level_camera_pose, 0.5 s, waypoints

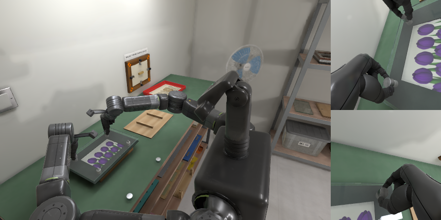R -307 575 767, -10 99 -6, -54 0 84, 10, tips 15 29 124, 16 63 125, 7 44 63, -10 42 56, -22 41 51. L -399 575 588, -15 99 -5, 30 0 -95, 9, tips 16 -30 124, 15 -64 126, 6 -45 62, -10 -42 56, -22 -41 51. Base. Camera 652, 1 50 87, 100 -1 0
R423644442490599494446500584010t500500500i500500500m500500500r500500500l500500500 L400644397485599495530500405009t500500500i500500500m500500500r500500500l500500500 B500500500

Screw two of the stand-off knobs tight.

R423644441478597506528500596000t502509498i501491498r501499500 L400644397480597513448501414000t500490498i502512497m500499500r501501501l500499500 B500501500
